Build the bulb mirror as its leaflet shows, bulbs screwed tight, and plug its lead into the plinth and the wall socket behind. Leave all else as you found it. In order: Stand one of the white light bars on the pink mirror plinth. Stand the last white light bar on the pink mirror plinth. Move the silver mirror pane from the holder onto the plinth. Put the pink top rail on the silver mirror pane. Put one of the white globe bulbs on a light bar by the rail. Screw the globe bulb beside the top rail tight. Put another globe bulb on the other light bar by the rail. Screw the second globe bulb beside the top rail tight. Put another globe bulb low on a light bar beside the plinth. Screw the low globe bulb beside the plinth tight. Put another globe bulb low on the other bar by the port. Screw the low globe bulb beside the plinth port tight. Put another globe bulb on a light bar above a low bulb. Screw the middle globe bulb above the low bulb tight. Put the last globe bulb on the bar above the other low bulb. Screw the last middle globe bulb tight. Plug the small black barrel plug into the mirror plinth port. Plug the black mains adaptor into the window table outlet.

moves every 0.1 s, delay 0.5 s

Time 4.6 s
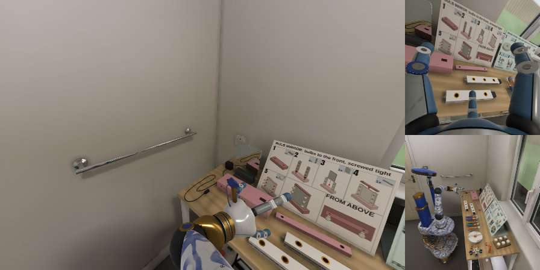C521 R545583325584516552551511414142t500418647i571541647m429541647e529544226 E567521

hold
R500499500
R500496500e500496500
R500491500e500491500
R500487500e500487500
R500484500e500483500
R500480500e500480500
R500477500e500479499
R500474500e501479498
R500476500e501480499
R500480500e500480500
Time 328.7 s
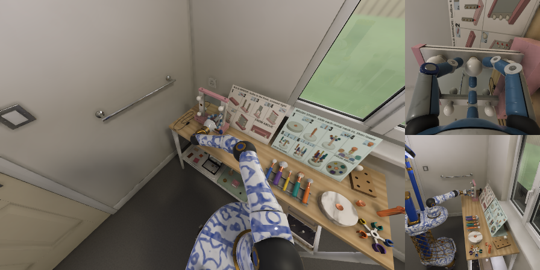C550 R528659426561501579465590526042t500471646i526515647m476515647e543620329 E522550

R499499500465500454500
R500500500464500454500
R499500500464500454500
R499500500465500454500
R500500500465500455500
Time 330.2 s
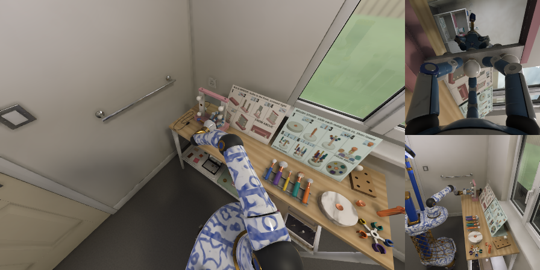C550 R528659426561500579543416467042t500471646i526514647m475515647e526606326 E522550

R500500500465500455500
R500499499467500457500
R500499499478500472500
R501500500492501490500
hold
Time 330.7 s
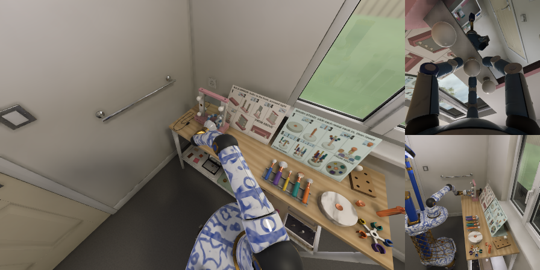C550 R528660426561500579459415532042t500471646i526514647m475515647e520604325 E522550

hold
Rt500501501i497499500m502499500
Rt500504501i495498500m504497500
Ri495498500
Rt500506500i495497500m504497500
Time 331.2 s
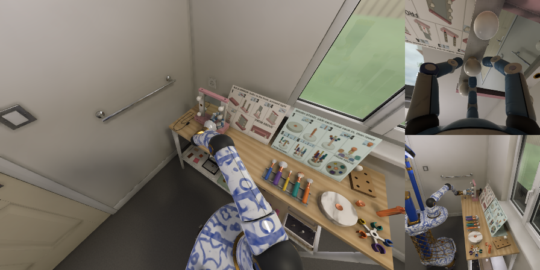C550 R529660426561501579424474559042t500471646i526514647m475515647e516603323 E522550

Rt500506500i495497500m504498500
Rt500506500i495497500m504498500
Rt500503499i497498499m502499499
Rt500507496i491494495m509495496
Rt500512494i485491492m515492493
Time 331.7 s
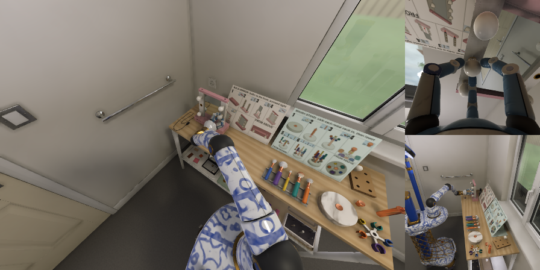C550 R529660426561501579424474559035t500474647i522513647m478513647e516603323 E522550

Rt500514493i483490490m517490491
R500499500502500502500t500512495i485491492m514492493
R500499500513500517500t500509496i488493494m511494495
R500499500526500535500
R500499500532500543500t500510496i487493494m511493495
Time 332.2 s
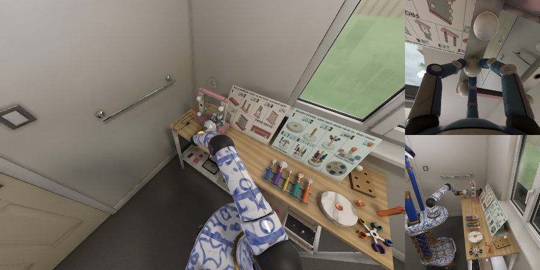C550 R529660426561501579424474559028t500478647i519511647m481511646e516603323 E522550

R500499500534500545500t500512495i485492493m512492494
R499499500535500545500t500513495i483492492m514491493e513503504
R500499500535501545500t500514494i482491491m514491492
R500499501535501545500
R499499500534500544500
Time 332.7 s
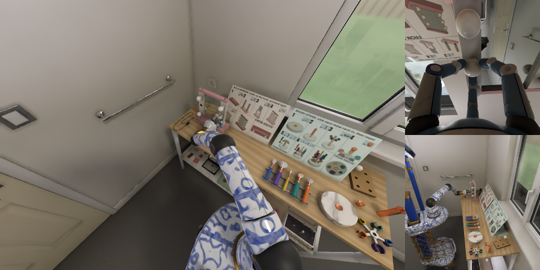C550 R529660426561501579435444551028t500478647i520511647m482511646e518603324 E522550

R500499500534500544500
R500499500535500545500
R500499500534500544500
R499499500535500545500i484492492
R499499500535501545500
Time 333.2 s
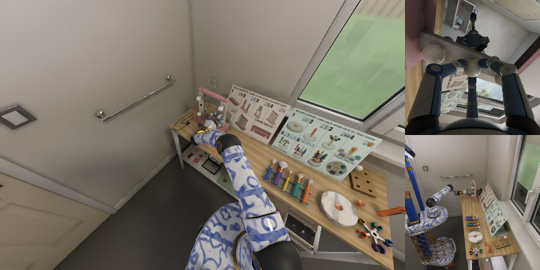C550 R529659426562501579510401494027t500478647i519510646m481510646e524605326 E522550

R499499500534501544500
R499499500534500544500
R500499500535500544500i485489492m517491492
R499499500535500545500e515511502
R499499500534500544500
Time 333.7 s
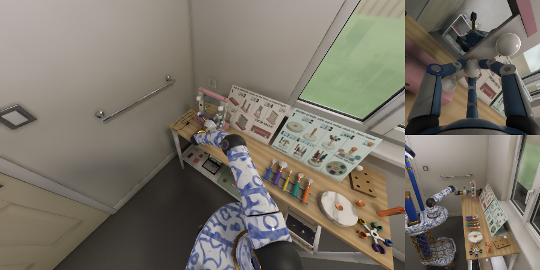C550 R528659426561501579577475441027t500478647i518511646m480510646e529607327 E522550

R499499500527500535500
R499499500520500526500
R500499500517500521500i482491492m514487492
R499499500516500520500
R499499500516500521500i480494492m511485493
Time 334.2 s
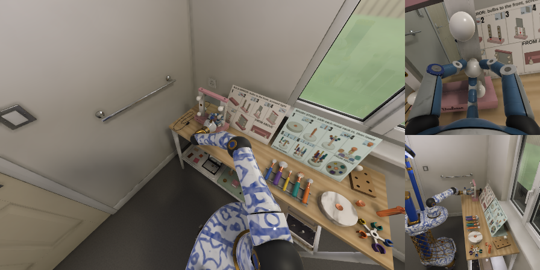C550 R528659426561502579553573457027t500480646i518512646m481512646e536612328 E522550

R499499500516500520500
R500499500512500515500i478495491m510484493
R500500500508500510500t500512495i477497491m509484493
R499500500497500496500i476499491m508483493
Ri475500491m507482493
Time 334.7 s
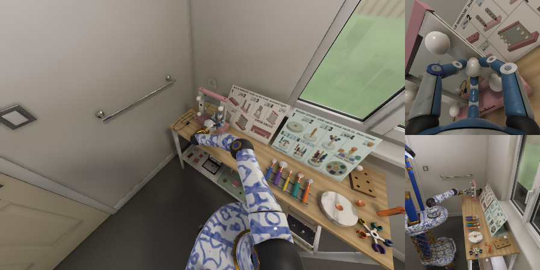C550 R528659426562501579514598487027t500480646i522509647m484514646e539616329 E522550

hold
hold
Ri476500490m509481492
hold
Rt500506498i489497496m506493497
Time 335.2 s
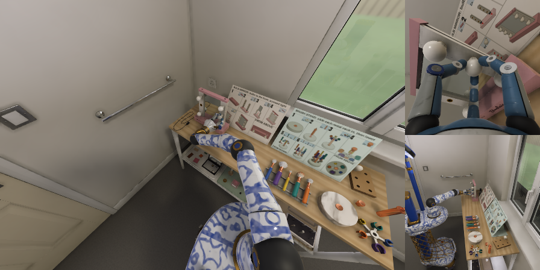C550 R528659426562501579497600500027t500480646i522508647m484514646e540618329 E522550

R499499499t500501500i500500501m501500500
Rt500499500i501500500m499500500
Rt500498500i500501500m498500500
Rt500497499i500501499m498500499
Ri501501499m498500499
Rt500492500i504505499m493502500
Ri504506499m493501500
Ri502505500m494500501
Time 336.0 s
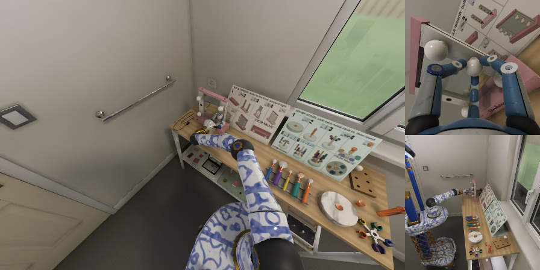C550 R528659426562501579498600500031t500479647i524509648m483516647e540618329 E522550

R498500497498500498500i499502500m497499500
R493500490495500493500
R488500480492500489500
R487499469489500487500m499500500
R490499461490500488500
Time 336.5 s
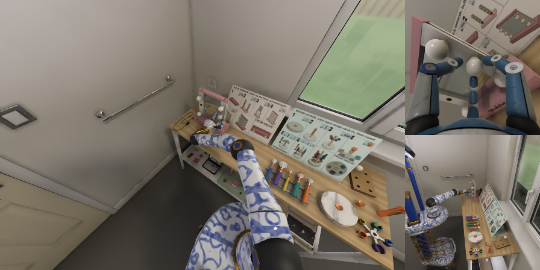C550 R528659426562501579498600500045t500470646i528515646m476517646e540618329 E522550

R498499457495501493500
R504499459499501497500
R506499463
R505500470e505489499
R504500477e495487499
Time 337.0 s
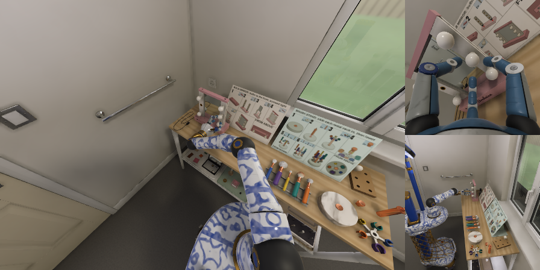C550 R523659415561502579514598487046t500470646i527516647m474516646e540614329 E522550

R503500484e493489499
R501499492
R500499498
hold
hold
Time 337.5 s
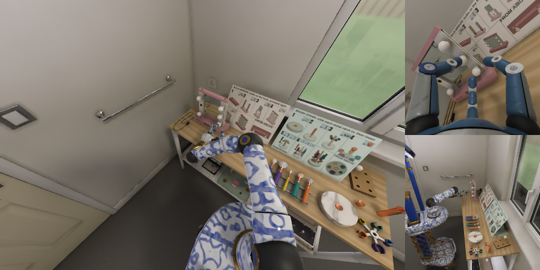C550 R524659397561501579519597484046t500470646i527516647m473516646e545607329 E522550

B500498500
B501492500
B502483500
B502473500
B503463500
